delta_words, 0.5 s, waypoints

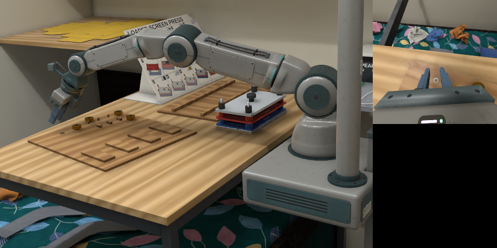R -460 560 1768, -54 81 24, 39 -1 92, 25. Base. Camera 1461, -2 33 94, 100 7 0

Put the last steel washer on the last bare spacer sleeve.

R right 14 down 40 near 7 tipaway 0 B500500500
